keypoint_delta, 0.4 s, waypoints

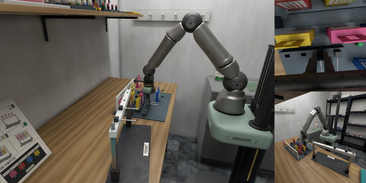R 77 522 1073, 0 100 0, 26 0 96, 15. Base. Camera 573, 0 38 92, 100 -1 0

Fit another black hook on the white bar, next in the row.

R469392408506500515497500487 B500500500
